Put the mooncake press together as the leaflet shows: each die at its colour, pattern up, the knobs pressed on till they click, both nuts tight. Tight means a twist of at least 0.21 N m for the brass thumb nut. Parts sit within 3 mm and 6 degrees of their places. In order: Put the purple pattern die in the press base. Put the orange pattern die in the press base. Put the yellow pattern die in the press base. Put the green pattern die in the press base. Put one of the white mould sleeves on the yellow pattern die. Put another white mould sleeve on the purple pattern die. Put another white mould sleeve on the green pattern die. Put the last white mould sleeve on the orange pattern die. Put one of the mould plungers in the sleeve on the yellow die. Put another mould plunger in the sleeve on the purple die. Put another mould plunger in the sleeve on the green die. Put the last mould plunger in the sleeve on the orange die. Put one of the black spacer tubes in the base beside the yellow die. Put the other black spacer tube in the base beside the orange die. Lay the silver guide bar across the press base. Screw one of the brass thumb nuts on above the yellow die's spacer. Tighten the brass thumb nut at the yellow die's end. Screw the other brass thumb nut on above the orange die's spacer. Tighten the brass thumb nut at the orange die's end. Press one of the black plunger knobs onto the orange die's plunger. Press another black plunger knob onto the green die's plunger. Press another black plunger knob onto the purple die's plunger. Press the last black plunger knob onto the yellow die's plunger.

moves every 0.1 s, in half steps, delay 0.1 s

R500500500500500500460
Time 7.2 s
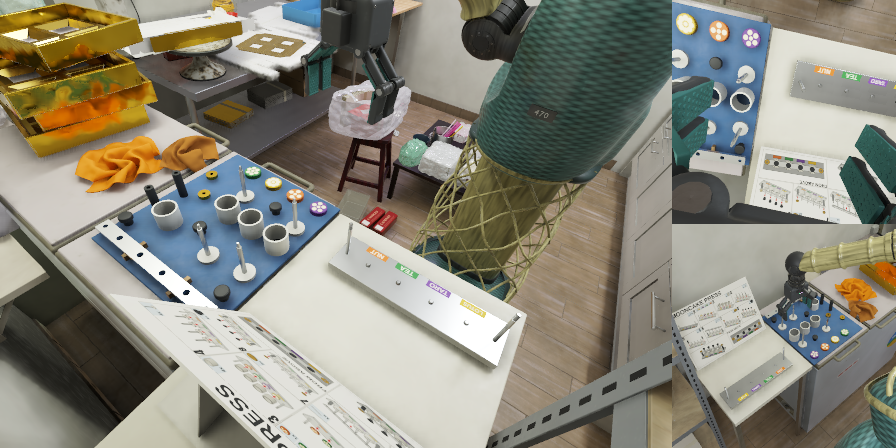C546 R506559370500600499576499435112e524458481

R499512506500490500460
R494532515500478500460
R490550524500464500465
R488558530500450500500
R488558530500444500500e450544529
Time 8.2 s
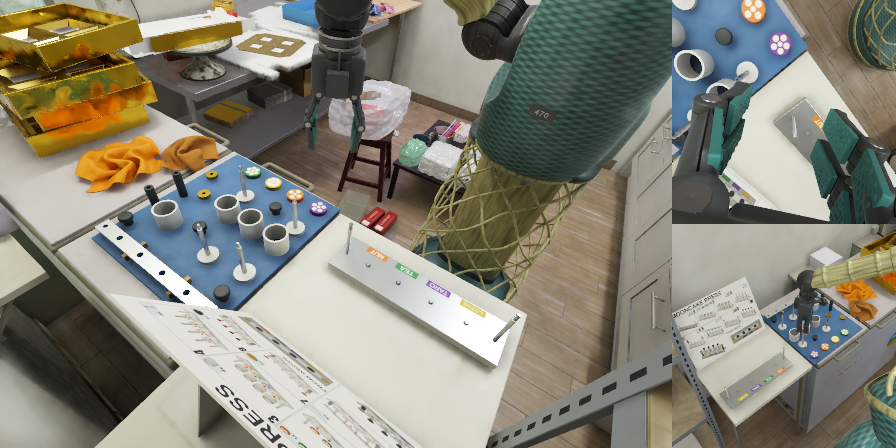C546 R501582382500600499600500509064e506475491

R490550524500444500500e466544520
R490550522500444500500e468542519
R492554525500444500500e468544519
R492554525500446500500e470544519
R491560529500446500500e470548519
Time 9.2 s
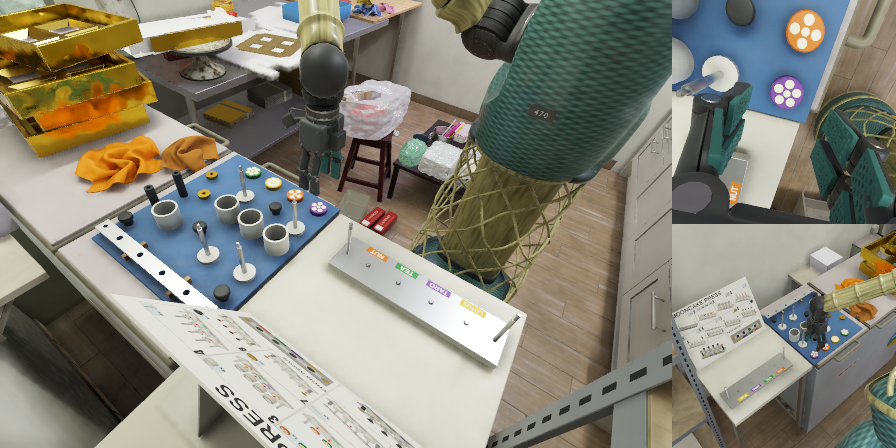C546 R496619394500600500557500582064e490499497

R502540500e492516484
R501516502e498506493
Re500502500
hold
R500498498
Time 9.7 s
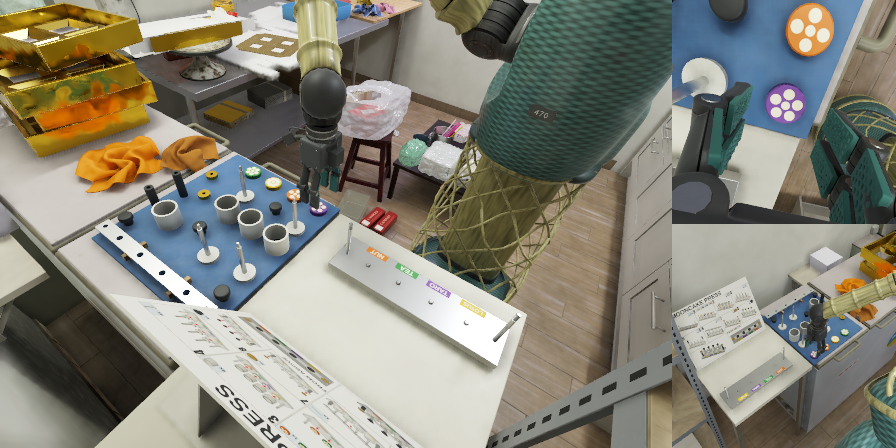C546 R496624395500600500557500582064e489501495

hold
hold
R502498499
hold
R500498498
hold
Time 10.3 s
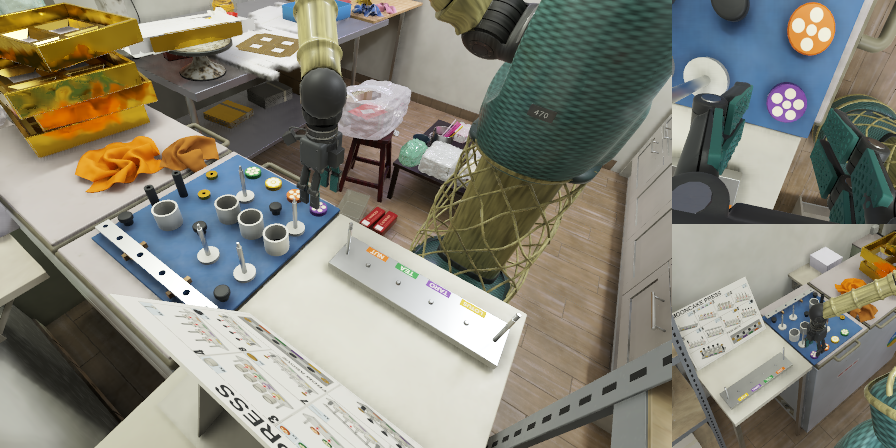C546 R496624394500600499557500582064e489501495

hold
R501516502500500500496
R501534504
R501544504
R500544502e490522483
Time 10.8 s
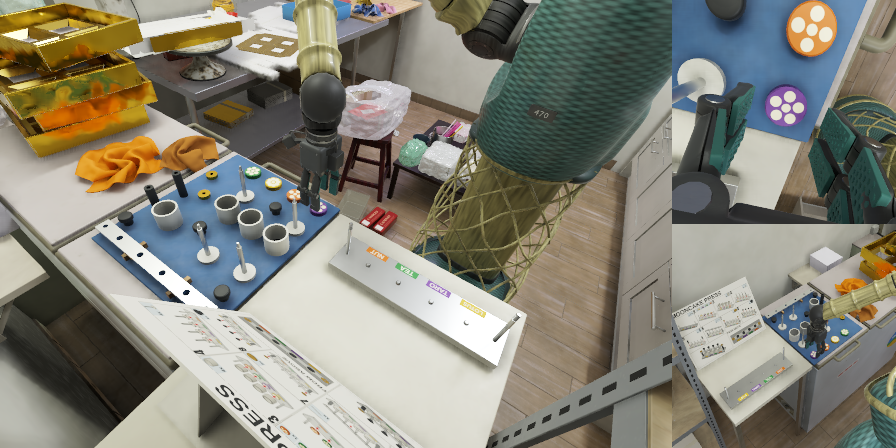C546 R496629395500600500557500582060e488503493

R502536500e491518487
R502524500e495512488
R502510500e500504494
R502502500e500502498
Re500502500
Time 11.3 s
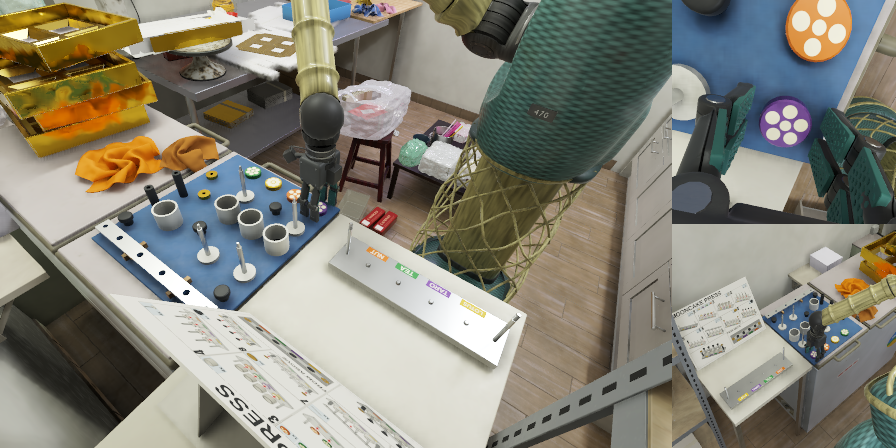C546 R496636395500600500557500582060e487506491

hold
hold
hold
R502500500
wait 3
R502500500500500500460
R502500500500500500460
R500498500502500500460
hold
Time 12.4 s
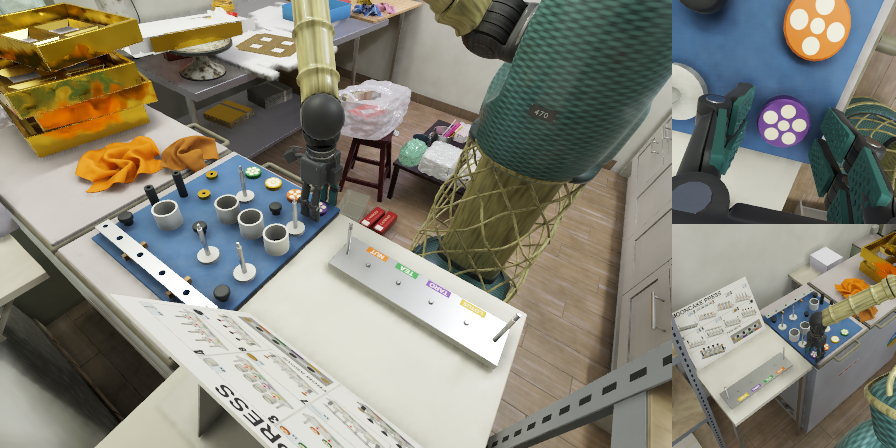C546 R496636395500600500557500582060e487506491

R500500498500500500500
R502500499500500500460
R502500500500500500490
R502500500500500500490
R502488500500500500490
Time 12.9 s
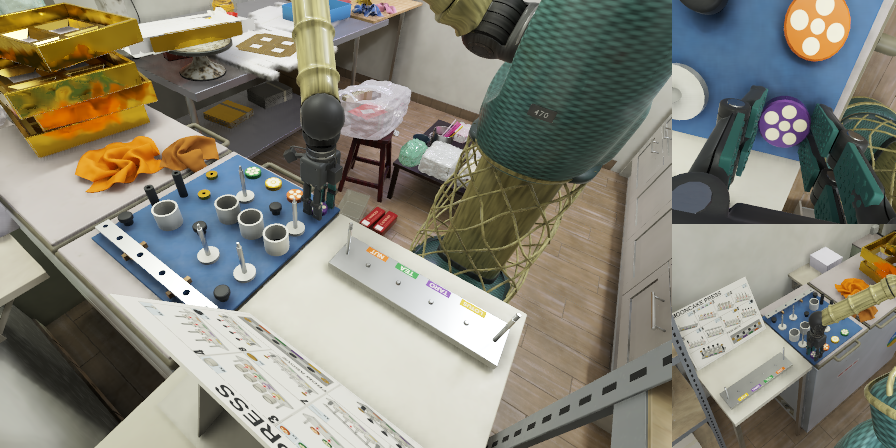C546 R496636395500600500557500582040e487506490

R502468499
R512446486e510478511
R527428467e516468496
R541422452e520460478
R547422444e523458467
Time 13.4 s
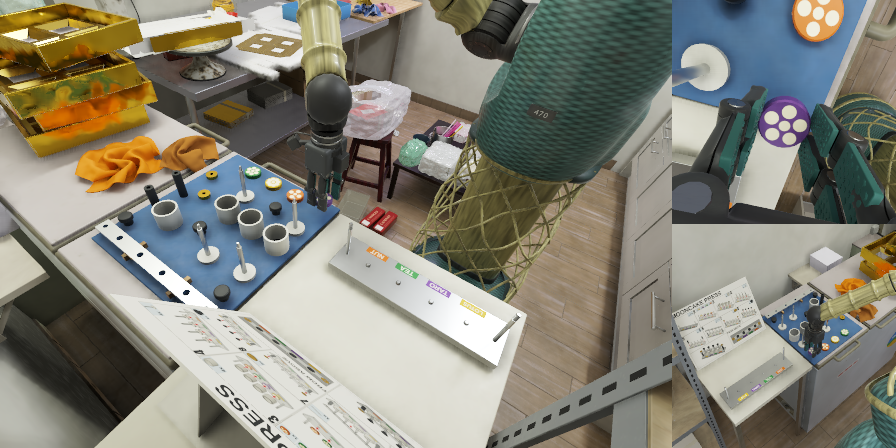C546 R501621389500600500557500582040e490499490

R551426443e524460461
R551426443e524460461
R554434439e526464453
R558448434e527470443
R563468427e526478428
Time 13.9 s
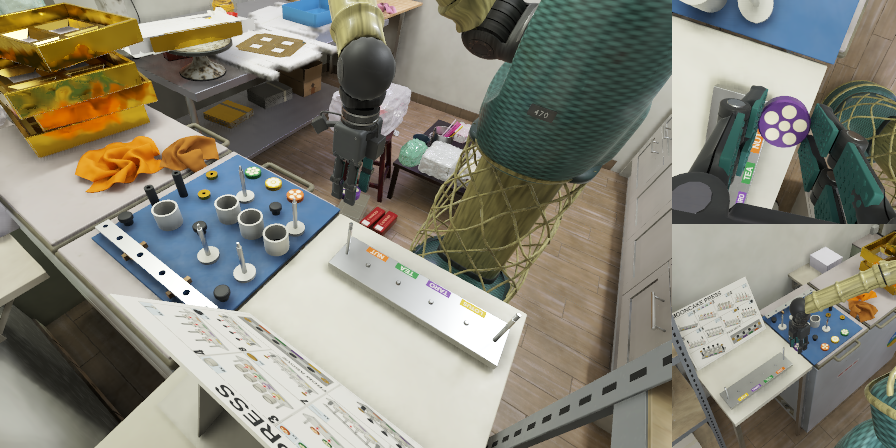C546 R515603373500600500557500582040e498489477

R567488422e525484416
R569510422e525494407
R566528424e526506405
R563540427e526514405
R561546431e526520405
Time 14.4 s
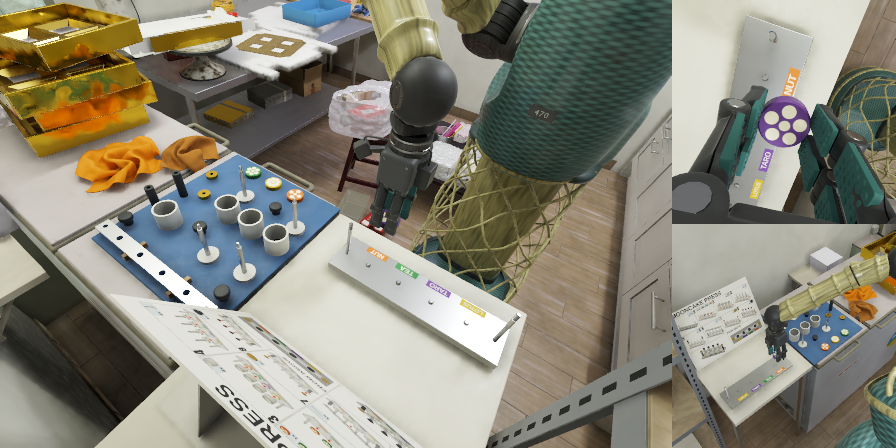C546 R533606353500600501557499582040e505488452

R563550431e528522406
R563550429498500501500e531526407
R561552431e535530410
R558556434e534534414
R546558450e526536428
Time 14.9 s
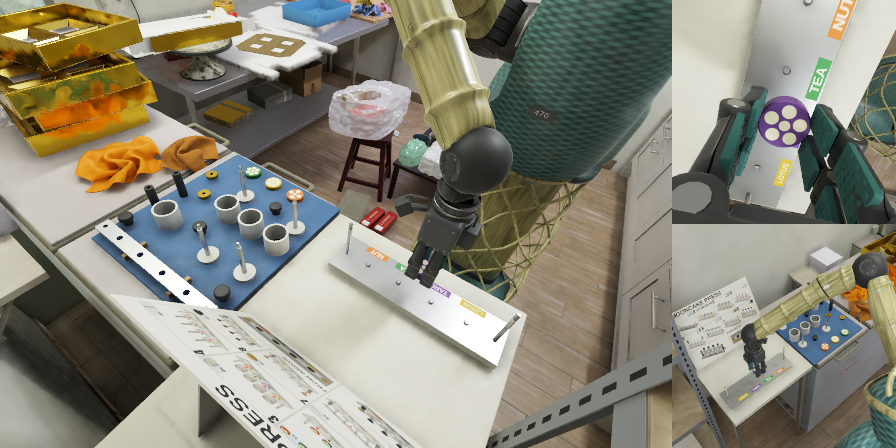C546 R550620334500600501557499582040e514495427

R525556473
R508544492
hold
R498504500
hold
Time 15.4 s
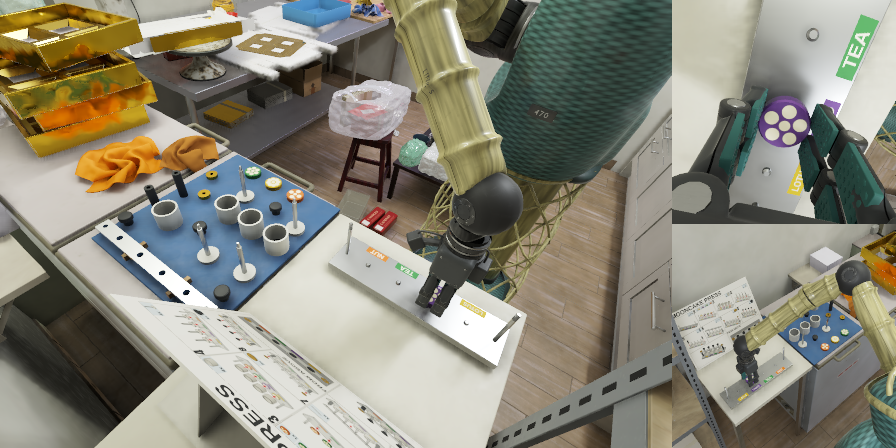C546 R553629331500600500557500582040e516500420

hold
hold
hold
R498498501
hold
hold
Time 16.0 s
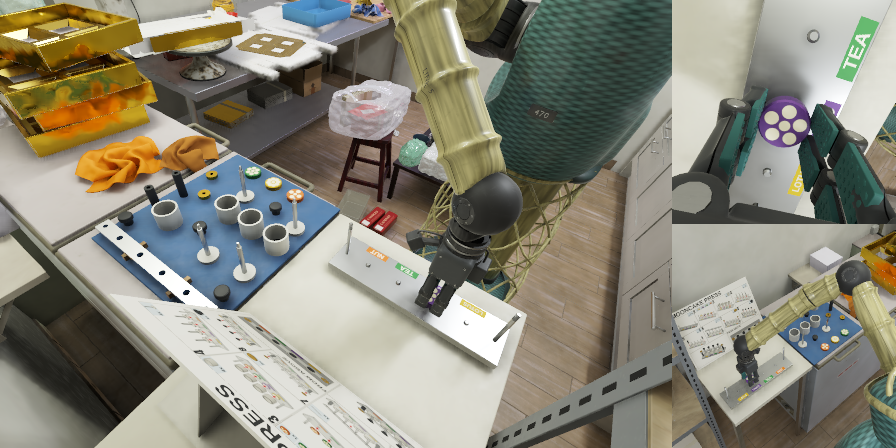C546 R553629331500600500557500582040e516500420

hold
R504506501
R505512503
R503518503
R502520500
R500514500
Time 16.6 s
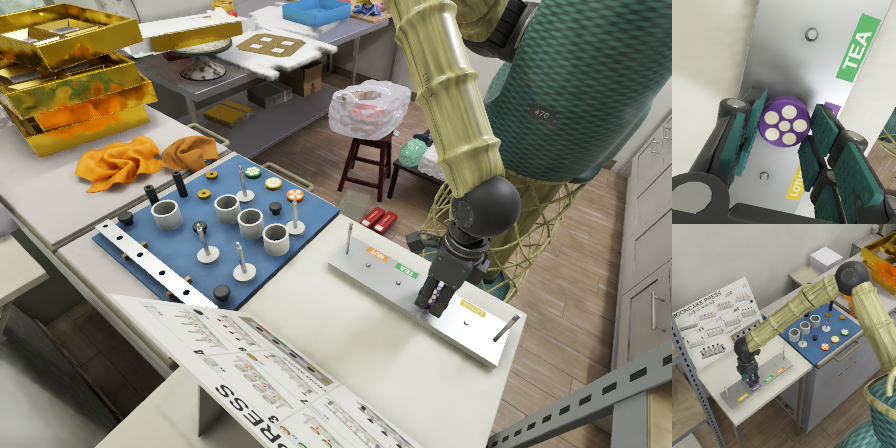C546 R553632331500600500557500582040e516501418

hold
hold
R502502500500500500516
hold
hold
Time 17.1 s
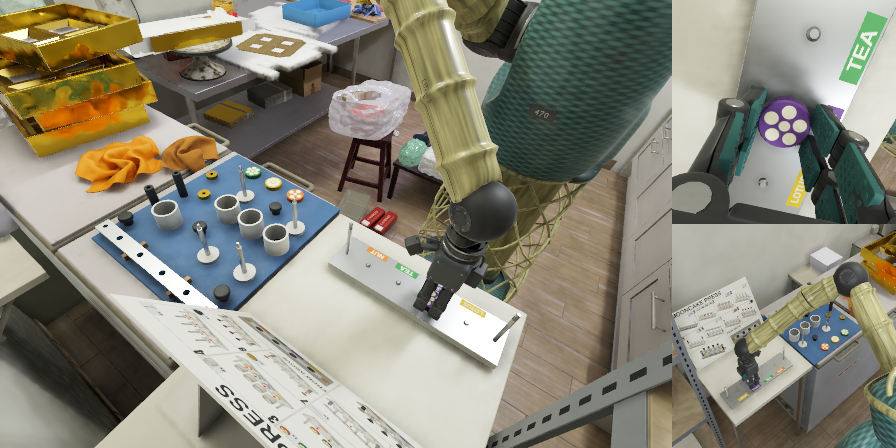C546 R553633331500600500557500582057e516502418

hold
R500494500
R500478500
R498460501e495484519
R484440515e485472542
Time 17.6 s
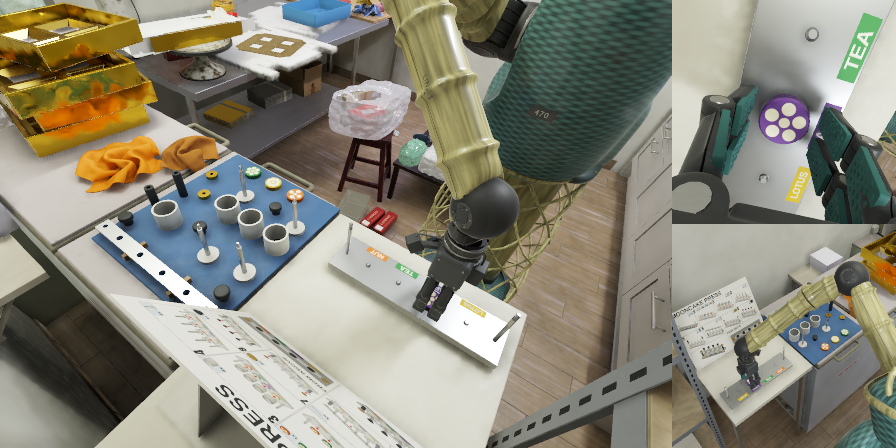C546 R553629331500600500557500582057e516499420

R467430533e478462563
R452436552e470464577
R441446564e464470586
R436452567e465474590
R436454567e467478593
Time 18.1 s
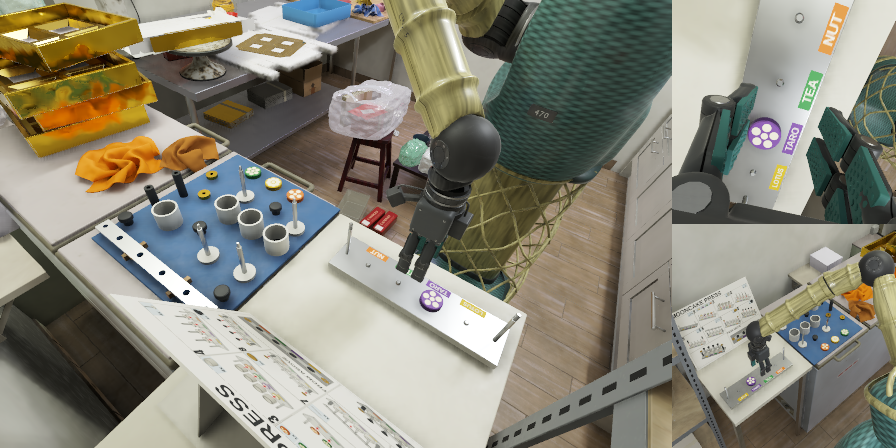C546 R540613345500600499557501582057e508490441

R436454567e469482593
R434454568e472484596
R431464569e472492594
R430476573e473500592
R428488573e473506590
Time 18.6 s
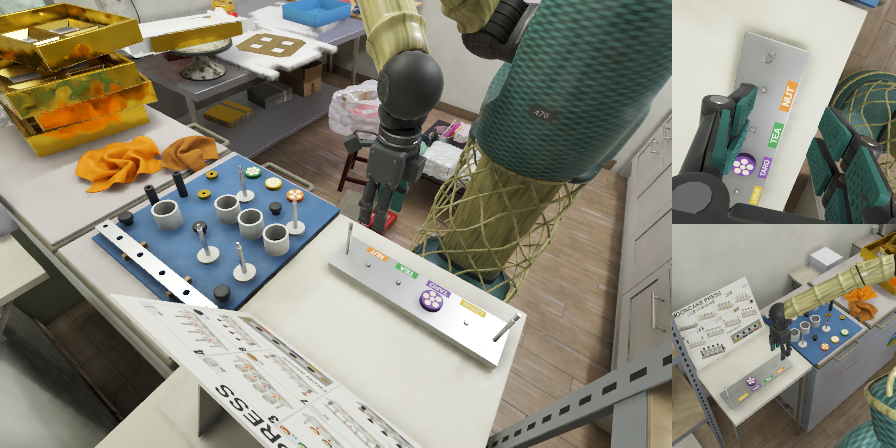C546 R522602363500600499557501582057e500488467

R428500575e474512588
R428514573e475520582
R430528573
R433536570
R434538568e479532567
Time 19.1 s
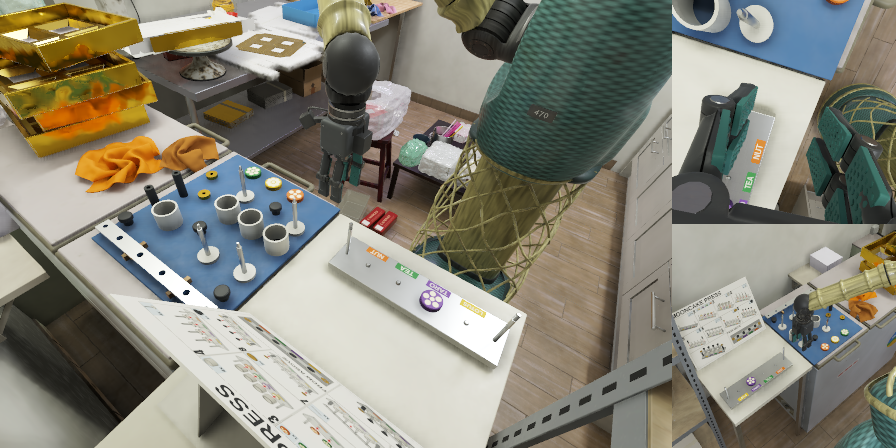C546 R502607383500600499557500582057e494493489

R436540568e479538567
R435544570e482538565
R437548565500500500500e484538558
R442552560e485538550
R455548549e489532536
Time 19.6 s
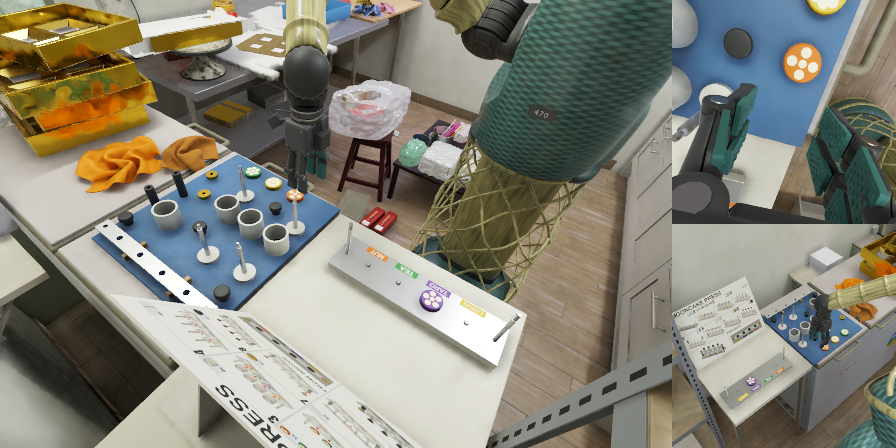C546 R485620401501600499557500582057e488504506

R468536535e492526523
R483520518
hold
hold
hold
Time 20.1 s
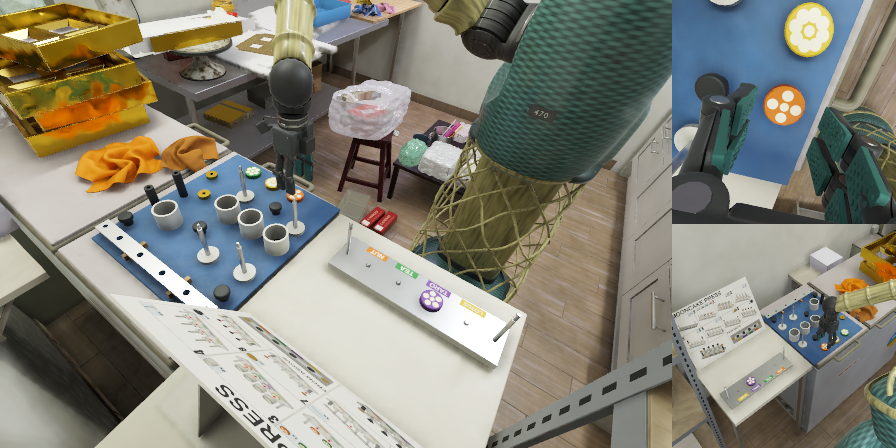C546 R480625406500600500557500582057e487507510

hold
hold
R502498499
hold
hold
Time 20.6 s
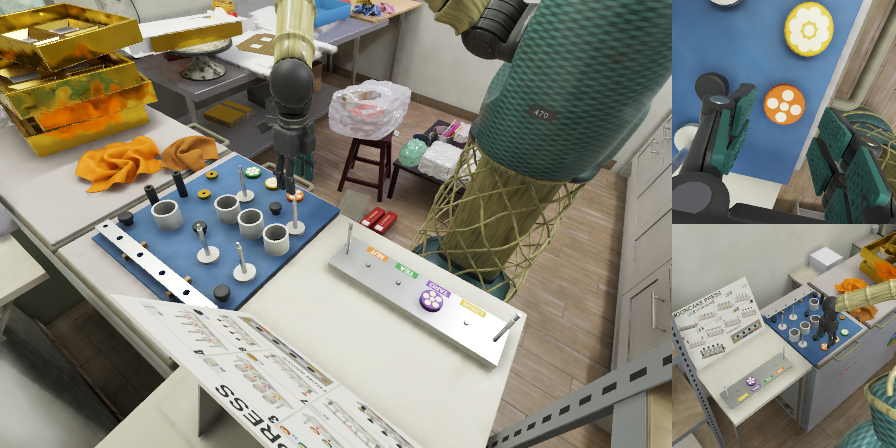C546 R480625406500600500557500582057e487507510

hold
R500526500
R498550500
R498554500
R500538500
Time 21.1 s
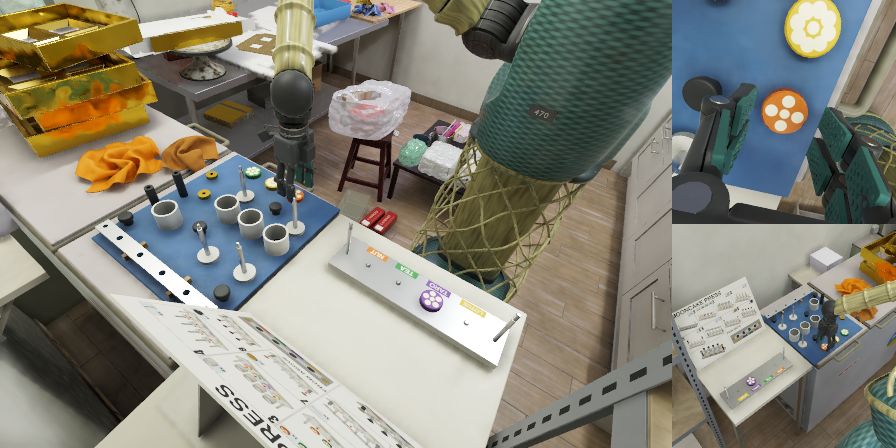C546 R480633405500600500557500582057e486509506

R502520500
R502504500
hold
hold
R500500500500500500460
R502498500500500500460
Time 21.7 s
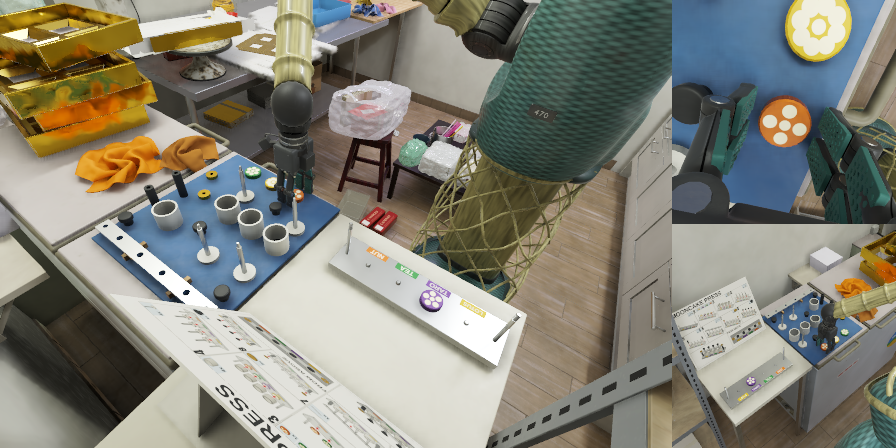C546 R480636406500600500557500582057e486510505

R502498499500500500460
R502498499500500500460
R500496498500500500490
R502478499500500500490e501498511
R506454493500500500490e507488514
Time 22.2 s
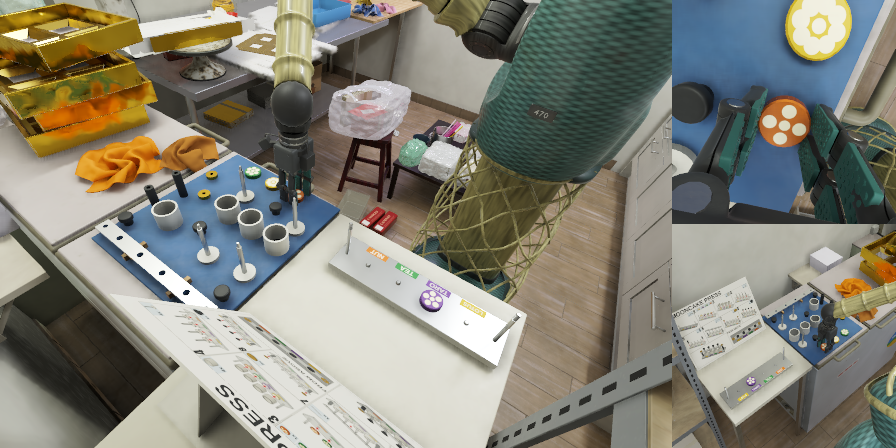C546 R480635406500600500557500582041e486510506

R520434476e513470497
R538426454e515460475
R551430436e516458452
R557440428e515460440
R560444426e516462434
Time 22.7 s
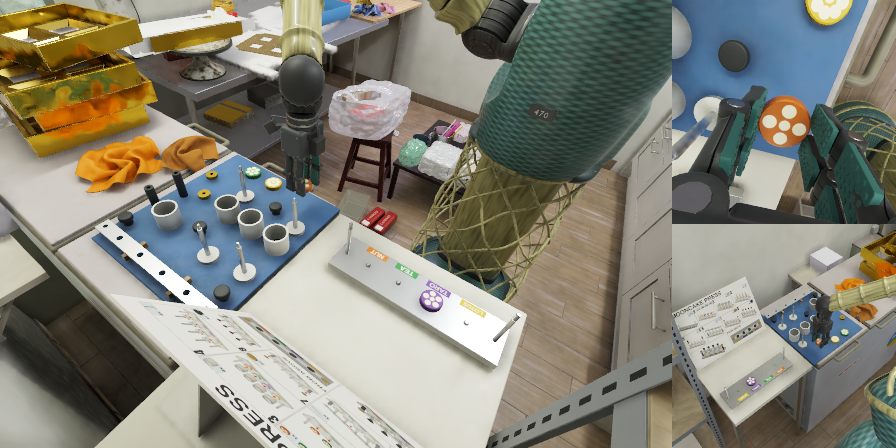C546 R489618395500600500557500582040e490500498

R560446426e519464433
R560450424e521468433
R563454423e522470429
R565460419500500500500e523472423
R565470419e526476420
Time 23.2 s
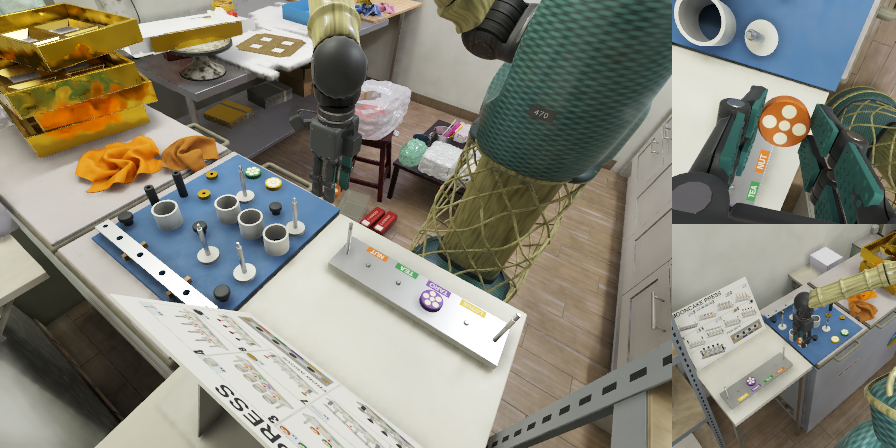C546 R505604375500600500557500582040e496491479

R566484417e528484414
R565502419e524494411
R553538435e515512415
R536574455e506528425
R521598472e497540437
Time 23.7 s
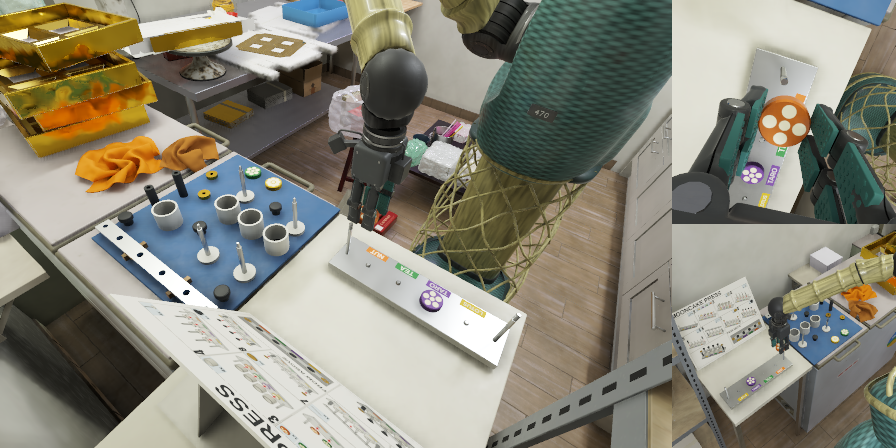C546 R521607355500600501557499582040e501491455

R513602483e495544445
R506588491e494540459
R502566499e494532474
R501536502
hold
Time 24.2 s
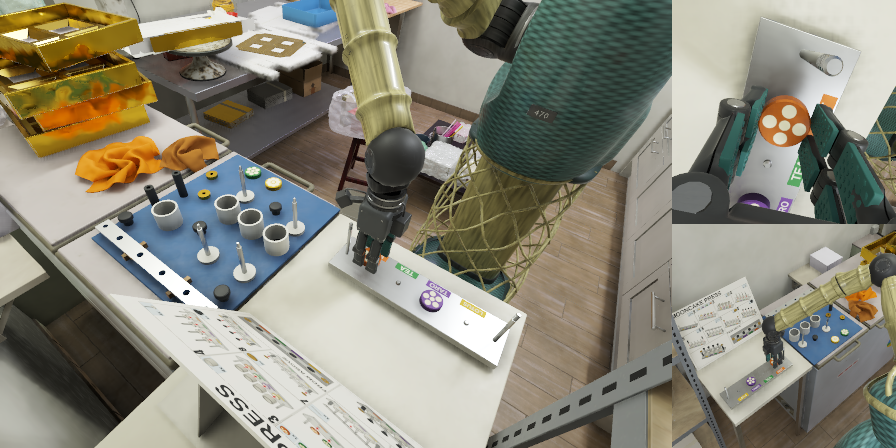C546 R524629351500600500557500582040e500500445

R500500502
hold
hold
hold
hold
R500500500
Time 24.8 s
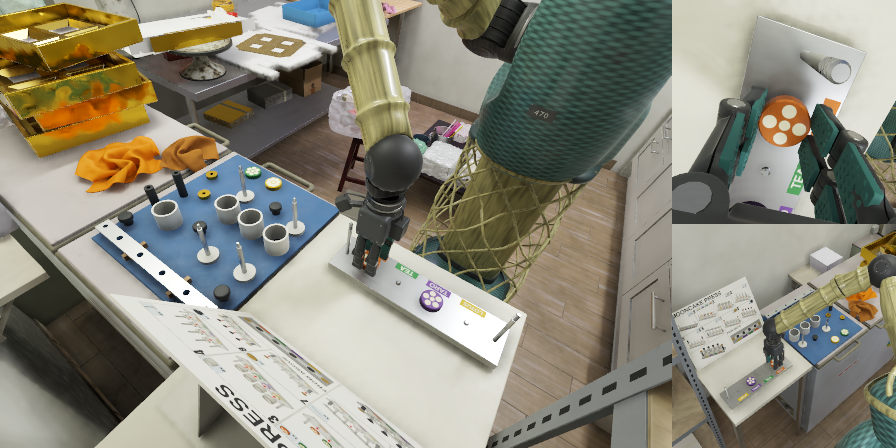C546 R524629351500600500557500582040e500500445

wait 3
R501504502
R501508502
R500514500
R500518500
R500514500
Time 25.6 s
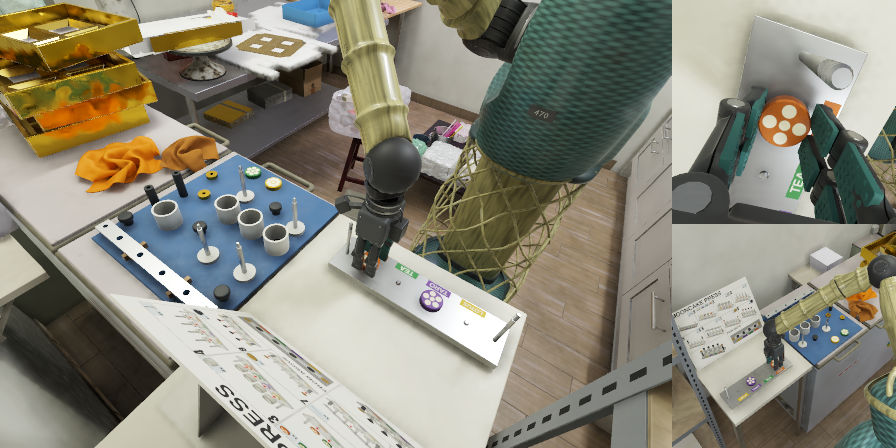C546 R524632352500600500557500582040e500502444

hold
hold
R500502500500500500516
hold
hold
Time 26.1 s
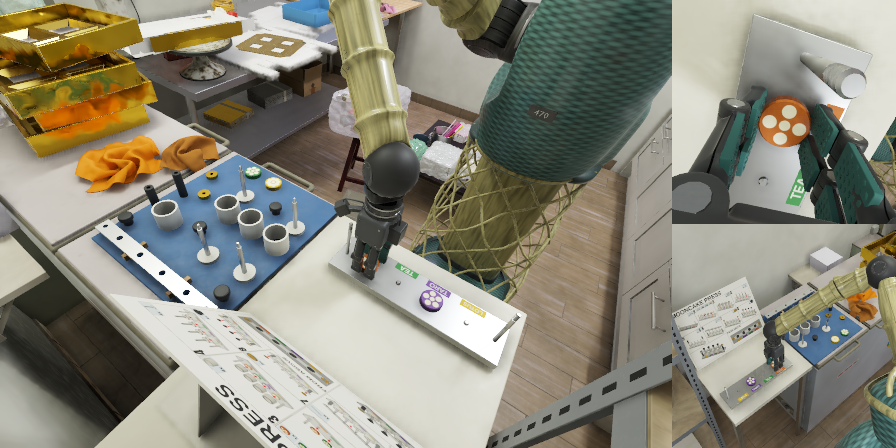C546 R524633352500600500557500582049e500502444

hold
R502488500
R502468500
R497444503e499476529
R488420514e496468549
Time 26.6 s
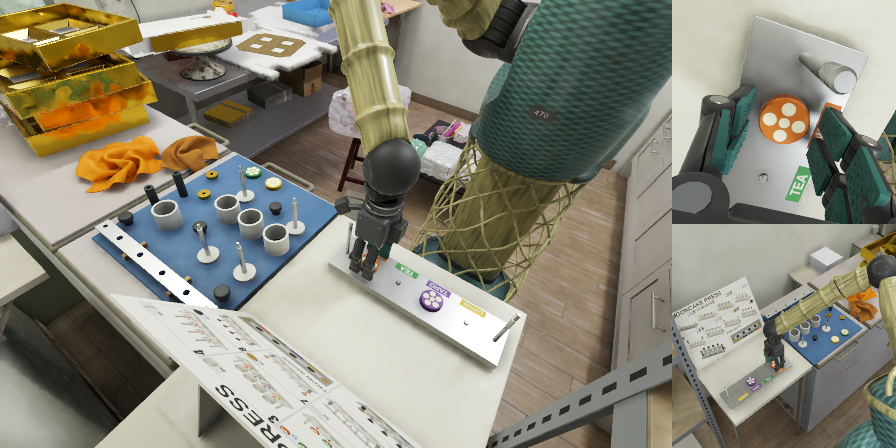C546 R524629352500600500557500582057e500499447

R477410525e496462565
R467408535e496462575
R458418545e492470582
R449434555e488480588
R441458564e485494587
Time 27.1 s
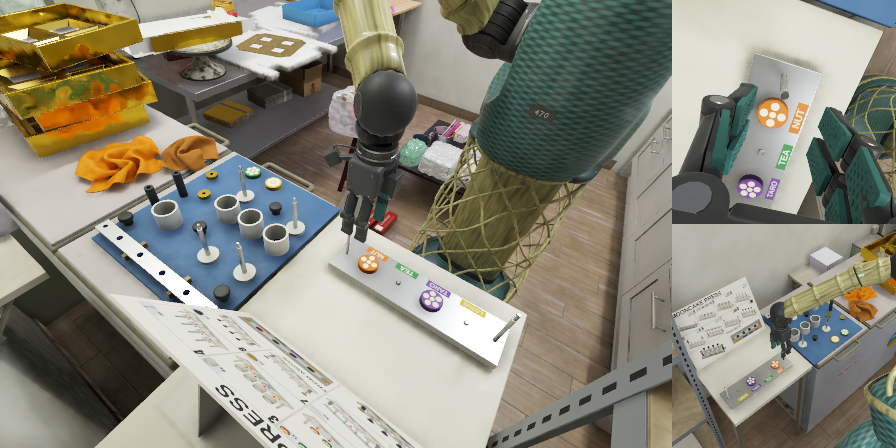C546 R515606361500600499557501582057e498490468

R433482572e480506588
R429498577e478514587
R429504579e480518588
R431506578e483520586
R429506577e487522585
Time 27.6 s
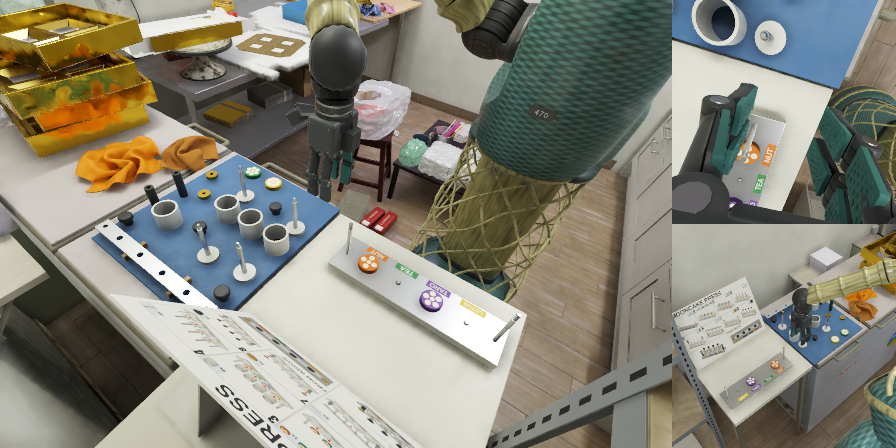C546 R497603381500600499557500582057e493494492

R430514575e488526580
R432528574e488534573
R435538570e488536565
R437546569e487538559
R440552566e489540553
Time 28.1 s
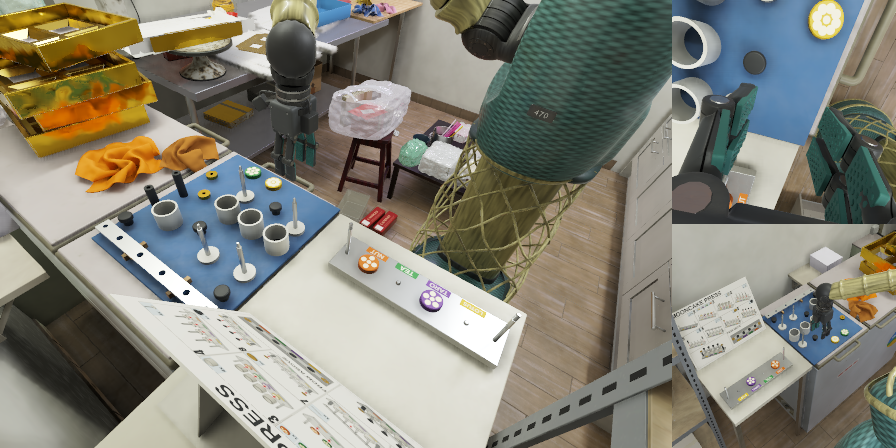C546 R478610401500600499557500582057e489504512

R443560564e490542547
R452558554e491540537
R463548542e493530527
R477532525
R493512511
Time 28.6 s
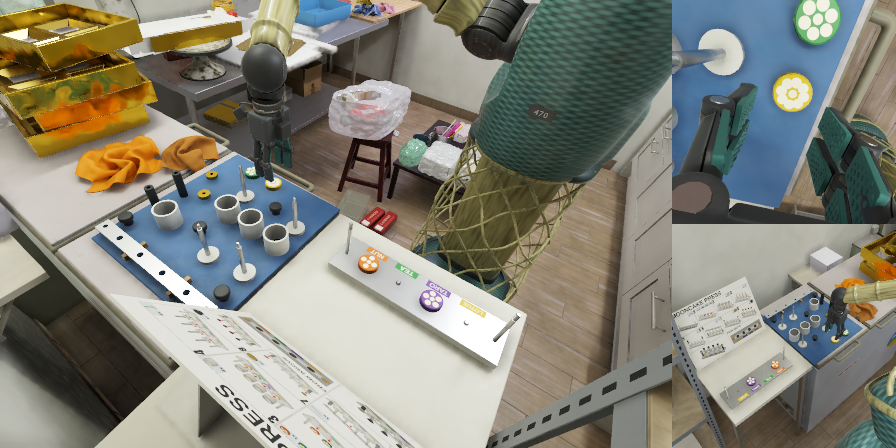C546 R465624415500600500557500582057e487513521

hold
R502498499
hold
hold
hold
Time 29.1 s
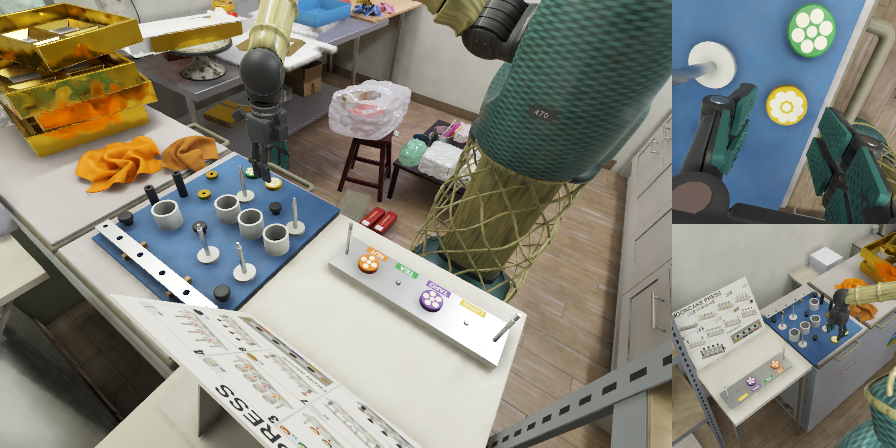C546 R464625416500600500557500582057e487513521

R502498499
hold
R502498499
hold
hold
R501524502500500500504
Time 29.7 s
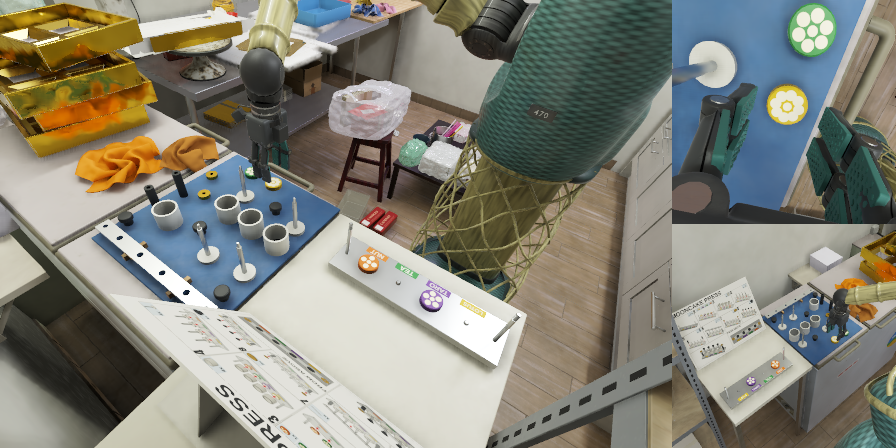C546 R465625416500600500557500582057e487513521

R503550505
R501554504
R500540500
R502520500
hold
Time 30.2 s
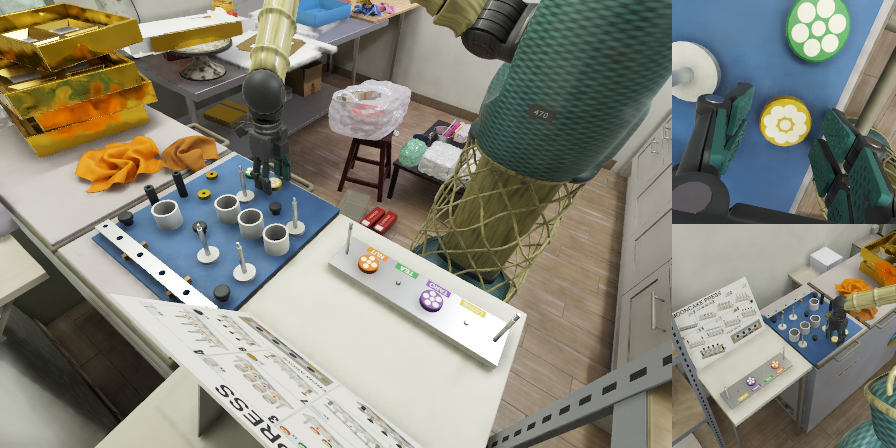C546 R465636417500600500557500582061e485515517

hold
hold
R500500498500500500460
R502500499500500500460e499508506
R502498499500500500460e499508506
